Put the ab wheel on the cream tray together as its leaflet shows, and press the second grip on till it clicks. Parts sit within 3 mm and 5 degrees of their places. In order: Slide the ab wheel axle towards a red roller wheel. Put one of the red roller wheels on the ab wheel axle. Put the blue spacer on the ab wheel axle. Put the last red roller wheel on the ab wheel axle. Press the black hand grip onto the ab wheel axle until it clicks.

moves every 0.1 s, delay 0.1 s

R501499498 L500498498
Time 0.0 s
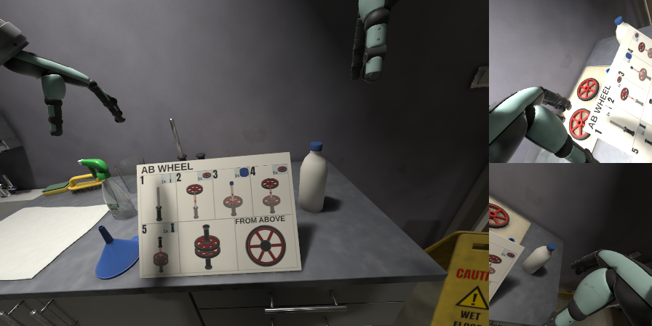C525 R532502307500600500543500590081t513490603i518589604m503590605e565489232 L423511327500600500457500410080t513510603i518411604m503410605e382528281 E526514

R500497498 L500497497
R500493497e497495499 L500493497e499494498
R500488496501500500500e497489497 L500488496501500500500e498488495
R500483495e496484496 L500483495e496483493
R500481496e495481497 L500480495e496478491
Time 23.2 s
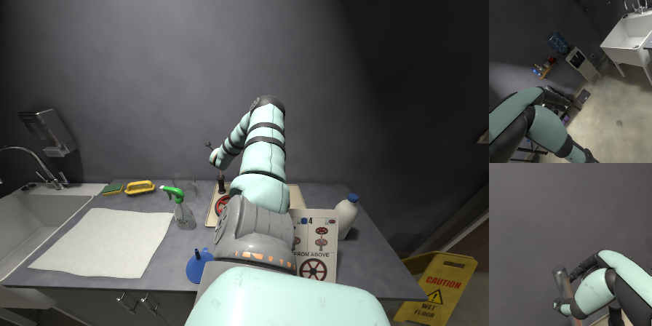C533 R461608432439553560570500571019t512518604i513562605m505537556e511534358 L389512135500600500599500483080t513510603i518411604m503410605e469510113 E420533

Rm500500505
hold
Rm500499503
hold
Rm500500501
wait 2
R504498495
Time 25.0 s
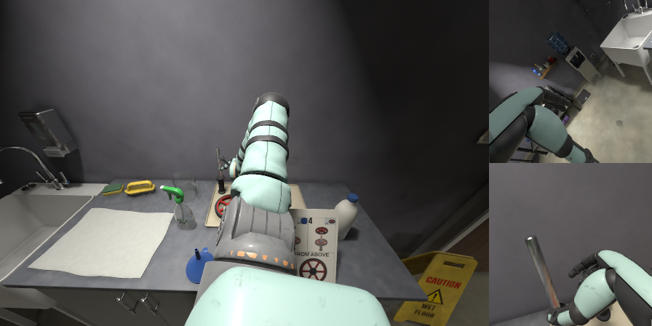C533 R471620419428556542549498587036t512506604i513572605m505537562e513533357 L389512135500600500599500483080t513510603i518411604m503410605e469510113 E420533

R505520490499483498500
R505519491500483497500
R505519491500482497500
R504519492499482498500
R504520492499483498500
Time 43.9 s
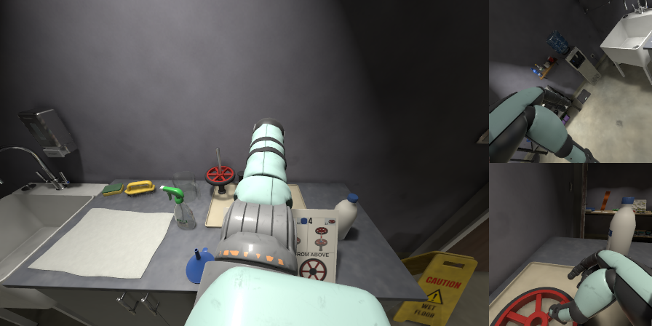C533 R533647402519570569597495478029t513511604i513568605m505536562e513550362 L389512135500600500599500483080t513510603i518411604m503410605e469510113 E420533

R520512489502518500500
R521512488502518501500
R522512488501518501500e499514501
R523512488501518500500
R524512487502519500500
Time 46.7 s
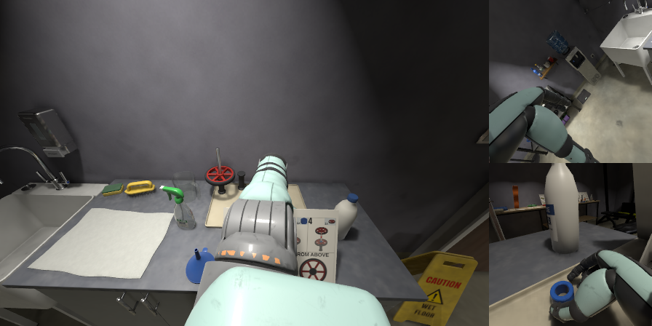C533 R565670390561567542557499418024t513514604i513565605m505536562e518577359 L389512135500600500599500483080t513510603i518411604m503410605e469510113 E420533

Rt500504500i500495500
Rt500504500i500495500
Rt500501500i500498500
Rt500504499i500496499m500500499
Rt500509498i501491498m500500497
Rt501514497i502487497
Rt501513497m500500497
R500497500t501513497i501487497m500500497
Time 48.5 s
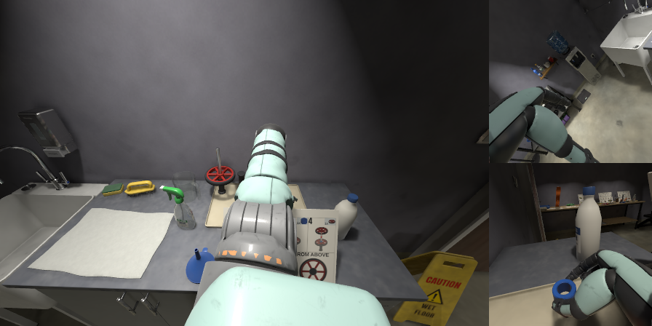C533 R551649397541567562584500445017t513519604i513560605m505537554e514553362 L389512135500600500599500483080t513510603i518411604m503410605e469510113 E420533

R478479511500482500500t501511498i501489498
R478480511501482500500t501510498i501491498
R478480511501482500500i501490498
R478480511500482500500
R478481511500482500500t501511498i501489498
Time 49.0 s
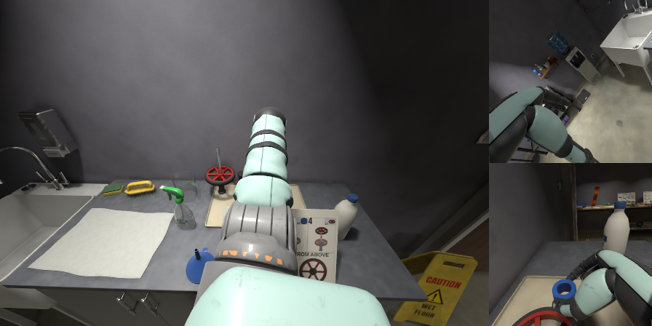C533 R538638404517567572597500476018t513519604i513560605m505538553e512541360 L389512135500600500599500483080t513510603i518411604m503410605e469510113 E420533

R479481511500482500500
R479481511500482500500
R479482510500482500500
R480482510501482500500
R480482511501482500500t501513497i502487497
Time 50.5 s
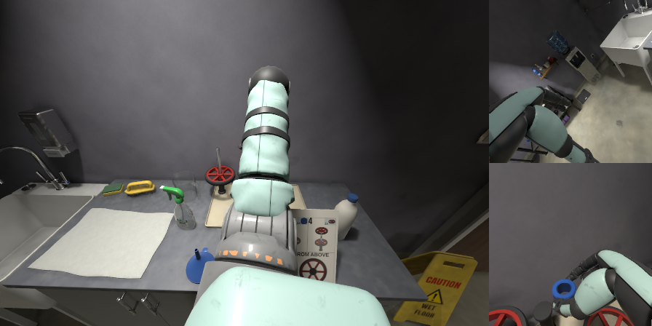C533 R500610422447567552570500571017t513519604i513560605m505538553e510517350 L389512135500600500599500483080t513510603i518411604m503410605e469510113 E420533

R476480512500482501500
R474479512500481500500
R473478512500481500500
R472478512500482501500
R469479512500482501500
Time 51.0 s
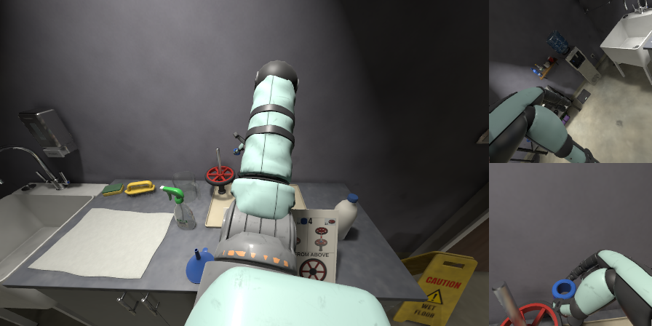C533 R485600428433567531542500591017t513519604i513560605m505538553e513515348 L389513135500600500599500483080t513510603i518411604m503410605e469510113 E420533

R466481511501482501500
R465487509501484501500
R465493507500486500500
R473497505500490500500
R483499502500494500500
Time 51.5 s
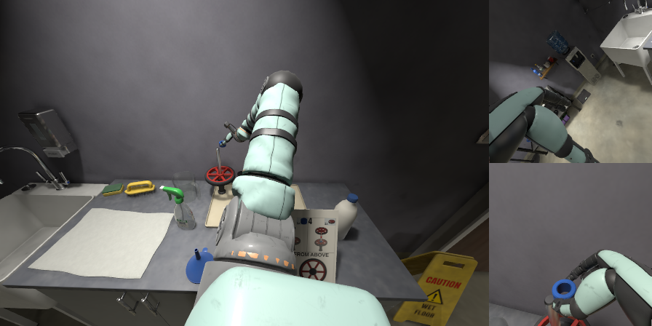C533 R467592433426567509512500599017t513519604i513560605m505538553e516521351 L389513135500600500599500483080t513510603i518411604m503410605e469510113 E420533

R491499500500497501500
hold
hold
hold
hold
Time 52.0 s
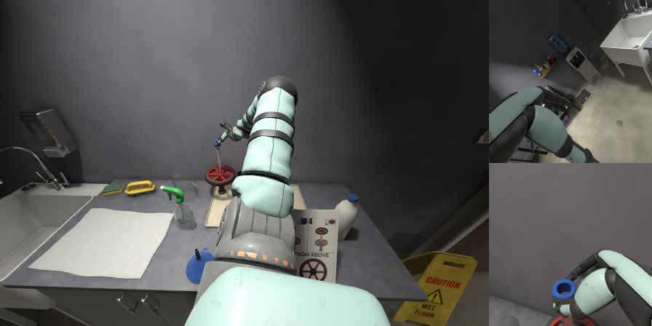C533 R462592433425567504506500600017t513519604i513560605m505538553e515523352 L389513135500600500599500483080t513510603i518411604m503410605e469510113 E420533

hold
R499503499500500498500
R499506498499500496500
R499508498
R499509499500500499500
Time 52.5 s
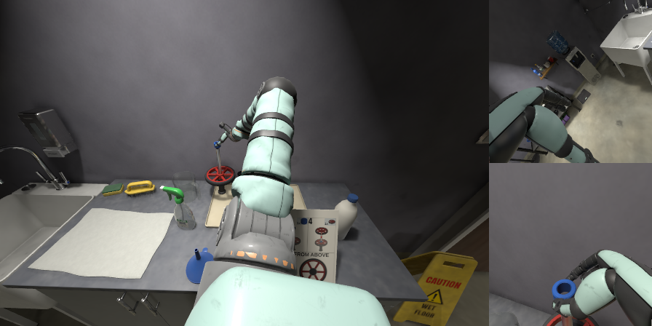C533 R462594433427569504506500600017t513519604i513560605m505538553e514523352 L389513135500600500599500483080t513510603i518411604m503410605e469510113 E420533

R500509499
R501507499
R500503499
hold
hold
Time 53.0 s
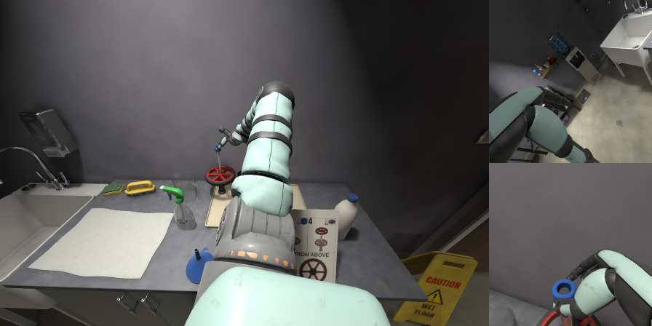C533 R462599433428569504506501600017t513519604i513560605m505538553e514526354 L389513135500600500599500483080t513510603i518411604m503410605e469510113 E420533

hold
hold
hold
R501498499
hold
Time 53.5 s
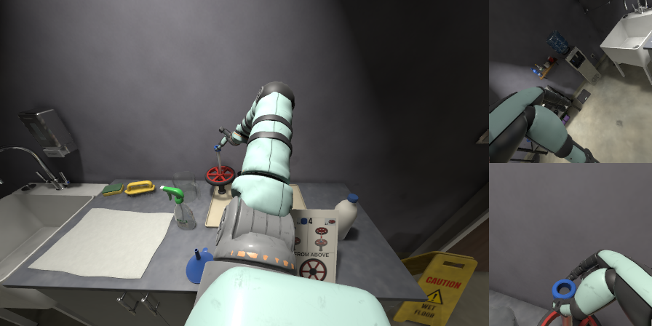C533 R462599433428569504506500600017t513519604i513560605m505538553e514526354 L389513135500600500599500483080t513510603i518411604m503410605e469510113 E420533

hold
hold
R500504499
R500511499
R500521499
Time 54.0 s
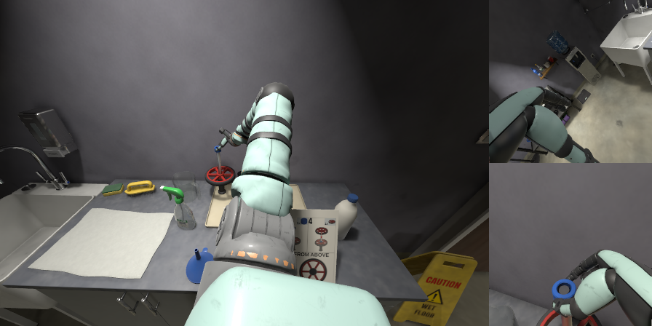C533 R462601433428569504506501600017t513519604i513560605m505538553e514526354 L389513135500600500599500483080t513510603i518411604m503410605e469510113 E420533

R500530499
R500534500
R500537500500500499500
R500538499
R500537499500500500500
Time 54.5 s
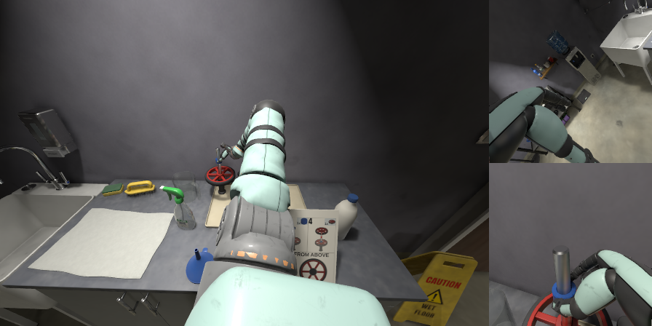C533 R462619433428570503505501600017t513519604i513560605m505538553e511537359 L389513135500600500599500483080t513510603i518411604m503410605e469510113 E420533

R500532499
R501527499
R501517499
R500509499t500510498i501490498
R500503499t500503499i500497499
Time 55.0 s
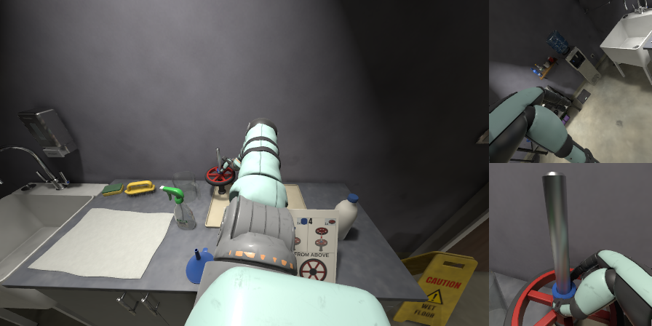C533 R462634433428570503505501600017t513519604i513560605m505538553e508550362 L389513135500600500599500483080t513510603i518411604m503410605e469510113 E420533

R500500499t500499500i500501500
Rt500499500i500501500
Rt500498500i500502500
Rt500498500i500502500
Rt500494500i500506500m500500501
Rt500494500i500506500m500499505
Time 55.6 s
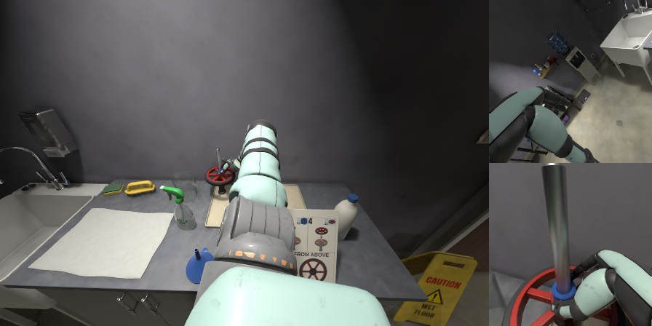C533 R462635433428570503506501600022t513516604i513563605m505538553e508551362 L389513135500600500599500483080t513510603i518411604m503410605e469510113 E420533

Rm500500505
Rm500500505
R501497499m500500505
R504493499
R508488499m500500503
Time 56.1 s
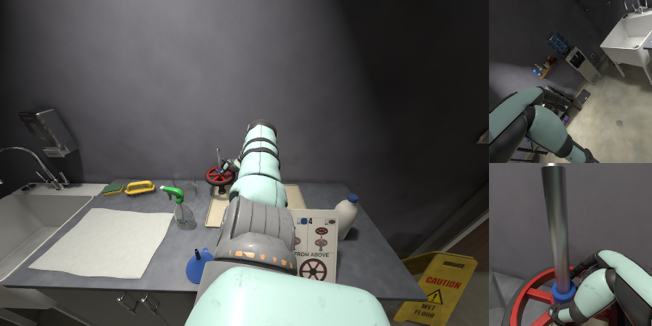C533 R462635433428570503506501600030t513511604i513568605m505537560e508551362 L389513135500600500599500483080t513510603i518411604m503410605e469510113 E420533

R514481498m500500502
R519477498t500497500i500502500
R519481497t500496500i500504500
R519490496
R526501493500502500500
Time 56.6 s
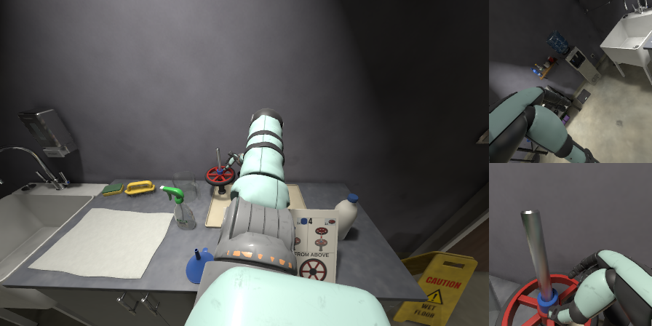C533 R471626432428570504506501600033t513508604i513571605m505537562e511543361 L389513135500600500599500483080t513510603i518411604m503410605e469510113 E420533

R535511490500505500500
R541517489500509501500t500499500
R544521487501512501500
R546523486501514501500
R546525485500515501500
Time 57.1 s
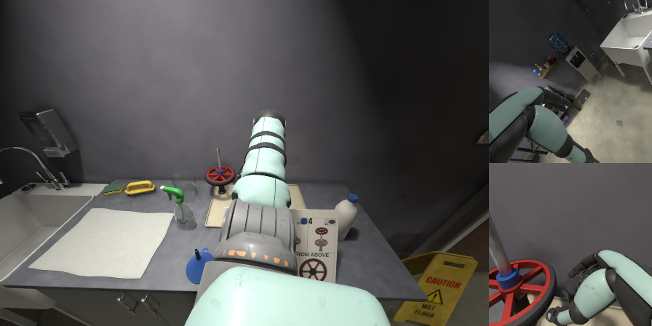C533 R492635427429569515521500598036t513506604i513572605m505537562e513544360 L389513135500600500599500483080t513510603i518411604m503410605e469510113 E420533

R544526485500516500500
R543527485501516500500
R542528485501516501500e501526502
R541529486501515501500
R537527488501512500500
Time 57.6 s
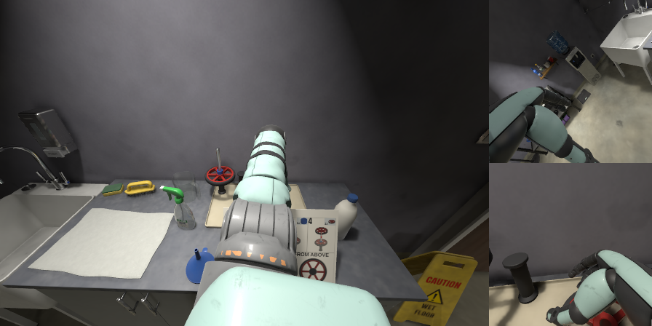C533 R517650420435567536548500588036t513506604i513572605m505537562e515555362 L389512135500600500599500483080t513510603i518411604m503410605e469510113 E420533

R533523489500511500500
R523517492500508500500
R513510494500504500500
R506503497
R501500499
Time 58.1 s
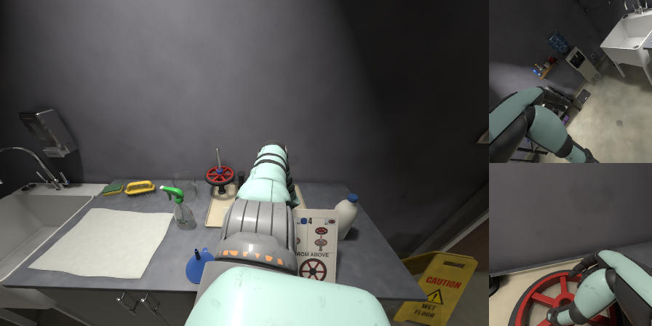C533 R531660416440567544560500580036t513506604i513572605m505537562e518567361 L389512135500600500599500483080t513510603i518411604m503410605e469510113 E420533

hold
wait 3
R499498500
hold
hold
R499504500
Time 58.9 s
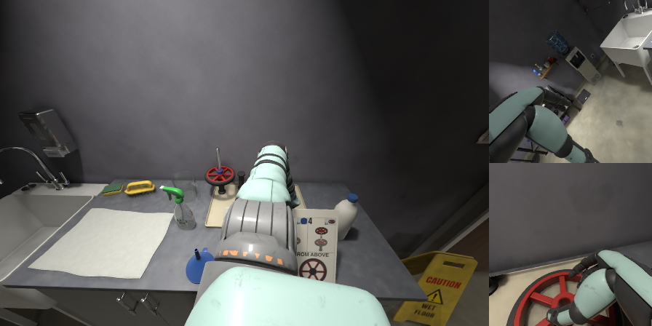C533 R531660416441567545560500580036t513506604i513572605m505537562e518568361 L389512135500600500599500483080t513510603i518411604m503410605e469510113 E420533

R498510500
R499513500
R499514500500501500500t500504500i500497500
R500513499t500506500i500495500
R500510499i500495500
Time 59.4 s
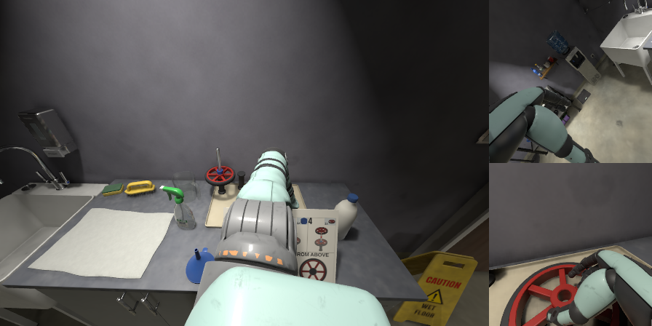C533 R530666416441567545560500580035t513506604i513572605m505537562e518573360 L389512135500600500599500483080t513510603i518411604m503410605e469510113 E420533

R499504499t500505500i500495500
R499500499t500504500i500495500
Rt500504500i500495500
Ri500498500
Rt500507499i501493499m500500499
Rt501515497i502484497m500500497
Rt502523495i503477494
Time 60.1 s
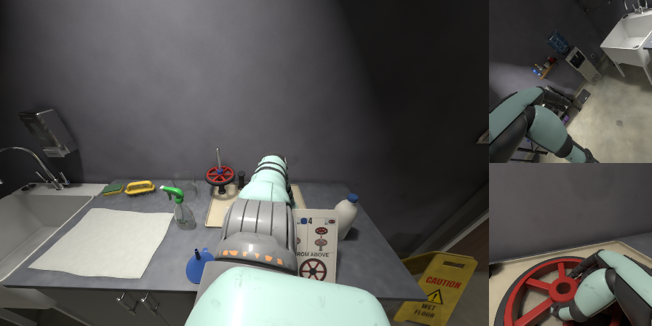C533 R530669416441567545561500579025t513513604i513565605m505537562e518577359 L389512135500600500599500483080t513510603i518411604m503410605e469510113 E420533

Rm500500497
R500497499t502523495i502476494m500500497
R500492499t502523494
R499484500m500500497
R497472501501498500500
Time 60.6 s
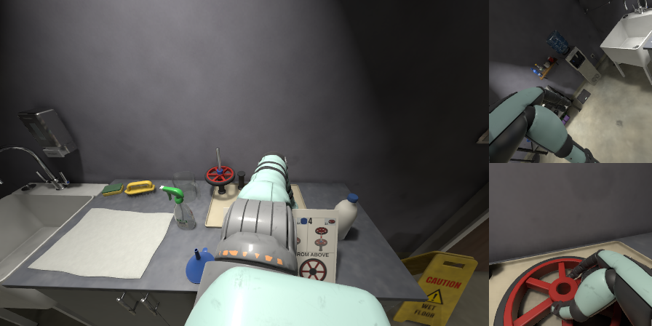C533 R530668416441567545561500579023t513515604i513563605m505537558e518575359 L389512135500600500599500483080t513510603i518411604m503410605e469510113 E420533

R494459502501495500500
R489451504500493500500m500500498
R484448506500492500500
R481448508500492500500
R478448510500491501500m500501498
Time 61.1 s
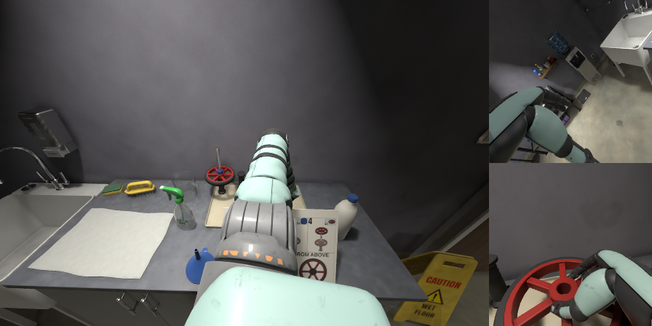C533 R526648418438567540554499584022t513515604i512563605m505537555e517555361 L389512135500600500599500483080t513510603i518411604m503410605e469510113 E420533

R476449511500490501500
R475450511500490500500
R475450512500489500500
R475450512500489500500
R475450511500490500500
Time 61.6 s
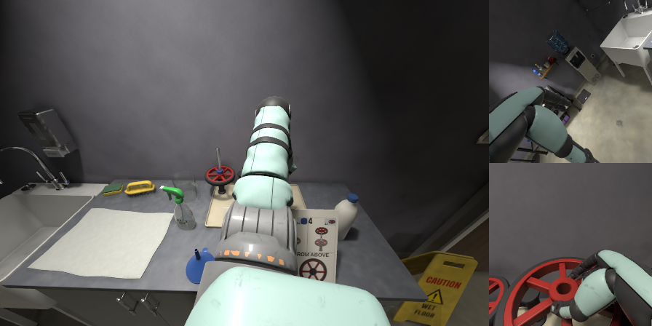C533 R513621424431567529538499593023t513515604i512563605m505538553e514533357 L389512135500600500599500483080t513510603i518411604m503410605e469510113 E420533

R473451511500490500500
R471453511500489500500
R468455510500489501500
R462461509500490501500e498484490
R457468508500491500500
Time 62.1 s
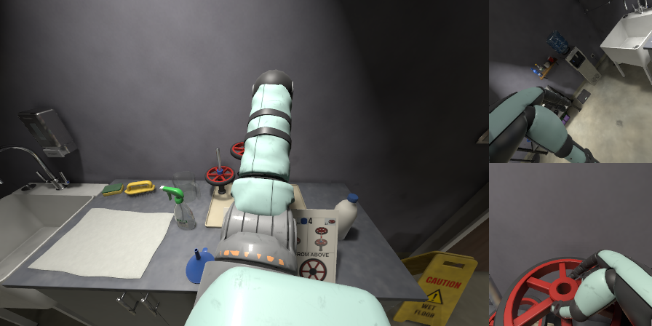C533 R497596430427567514519500598023t513515604i512563605m505538553e511519350 L389512135500600500599500483080t513510603i518411604m503410605e469510113 E420533

R453478506500492500500
R449489503501492500500
R451498502501493500500
R458503501500494501500
R470504500500496501500
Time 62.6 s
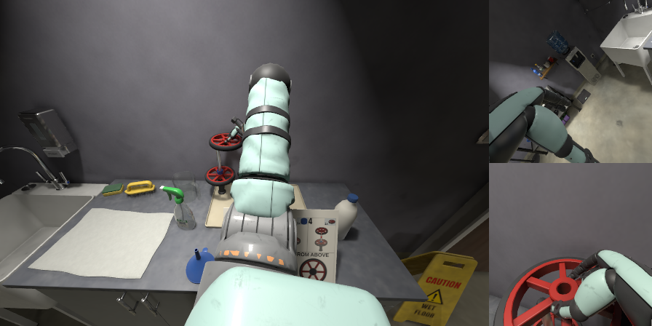C533 R472588433426567503504499600023t513515604i512563605m505538553e509517350 L389513135500600500599500483080t513510603i518411604m503410605e469510113 E420533

R482502499
R493501498500499500500
R499499498
hold
hold
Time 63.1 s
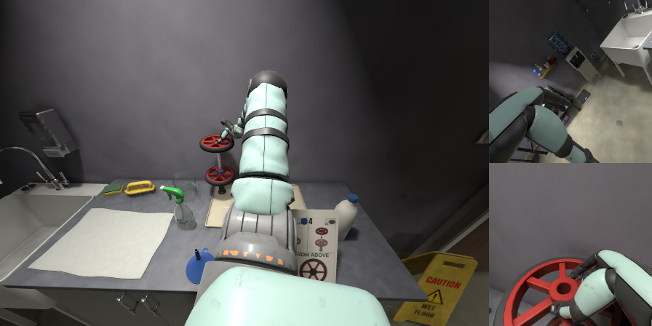C533 R462590433426567500500500600023t513515604i512563605m505538553e509520351 L389513135500600500599500483080t513510603i518411604m503410605e469510113 E420533

hold
hold
hold
Rt501523494
R501497498
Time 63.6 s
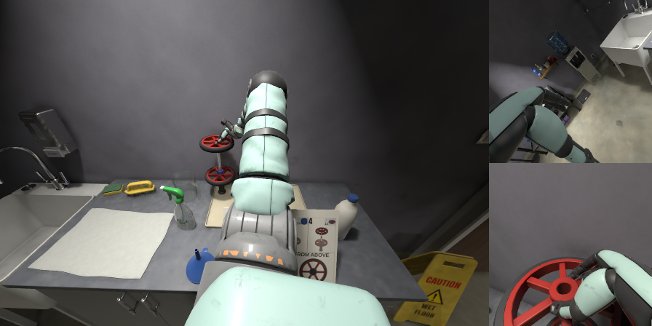C533 R462590433426567500500500600023t513515604i512563605m505538553e509520351 L389513135500600500599500483080t513510603i518411604m503410605e469510113 E420533

hold
hold
hold
R500503499500499500500
R499509500500497500500
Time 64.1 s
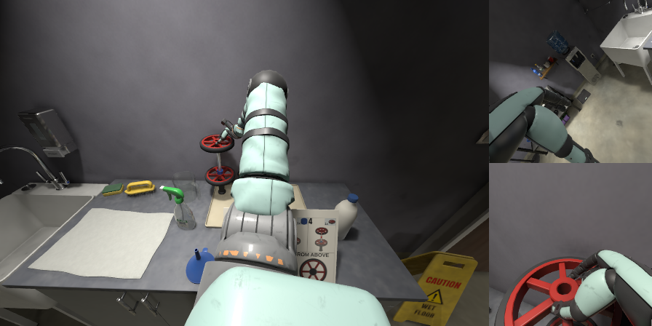C533 R462590432426567500499500600023t512515604i512563605m505538553e508520351 L389513135500600500599500483080t513510603i518411604m503410605e469510113 E420533

R499510500
R500510500
R500508499
R500506499
hold
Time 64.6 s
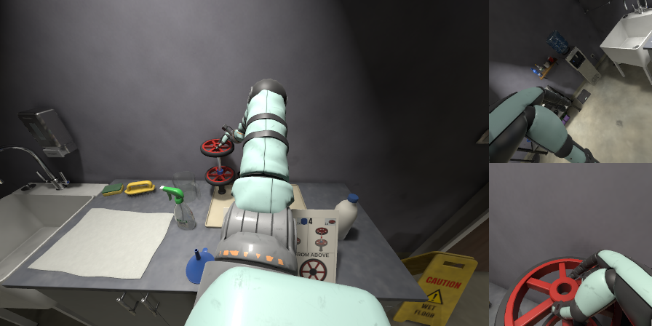C533 R462597433426567498497500600023t512515604i512563605m505538553e509524354 L389512135500600500599500483080t513510603i518411604m503410605e469510113 E420533

R500499498
hold
hold
R500504499
R500511499
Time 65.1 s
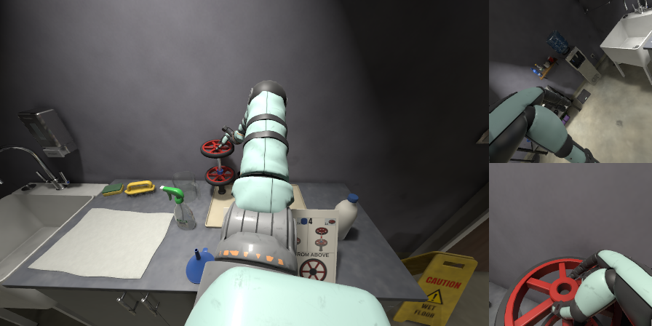C533 R462598433426567498497500600023t512515604i512563605m505538553e509525354 L389513135500600500599500483080t513510603i518411604m503410605e469510113 E420533

R501522499
R501532499
R500538500
R500539500
R500536499
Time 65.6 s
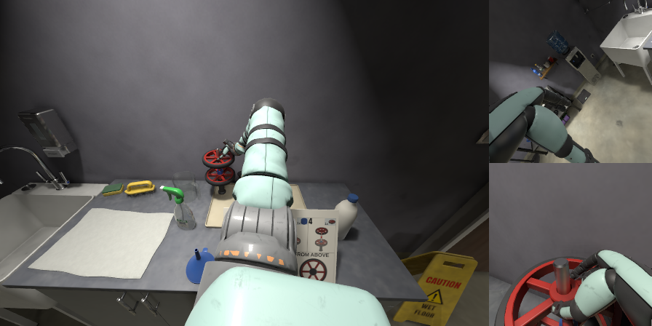C533 R462615433426567497497500600023t512515604i512563605m505538553e511536359 L389513135500600500599500483080t513510603i518411604m503410605e469510113 E420533

R501530498
R501519498501500500500
R500510499t502517497i502482496
R500504499t501506499i501494499
Rt500499500i500501500
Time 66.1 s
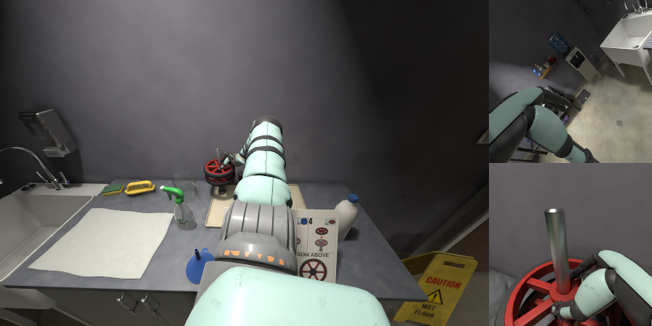C533 R462628433426567498496500600023t512515604i512563605m505538553e511548361 L389512135500600500599500483080t513510603i518411604m503410605e469510113 E420533

Rt500499500i500502500
R500498499t500499500i500502500
Rt500498500i500502500
Rt500494500i500505500m500500501
Rt500491500i500507500m500499505
Rt501494500i501505500m500498506
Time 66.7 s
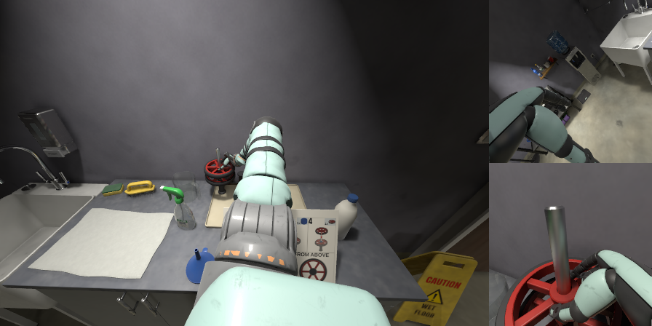C533 R462628433426567498497499600031t512510605i512569606m505538553e511549362 L389513135500600500599500483080t513510603i518411604m503410605e469510113 E420533

Rm500499506
R501498499m500500505
R504494499
R507490499
R512483499m500500501
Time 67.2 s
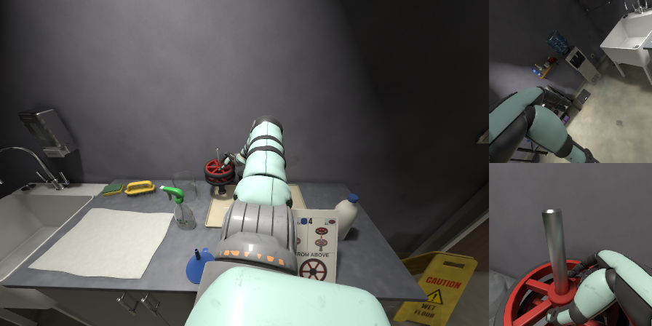C533 R463627433426567498497499600037t513505604i513572606m505537561e512548361 L389513135500600500599500483080t513510603i518411604m503410605e469510113 E420533

R516479499t500501500
R514482499m500500501
R509487499
R505492499
hold
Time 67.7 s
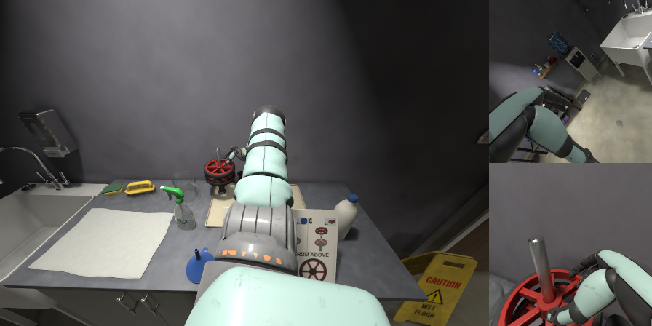C533 R470619433426567498497499600036t513506604i513573606m505537562e512541360 L389513135500600500599500483080t513510603i518411604m503410605e469510113 E420533

hold
R499499500
hold
Rt500498500i500503500m500500503
Rt500493501i502508501m499504519
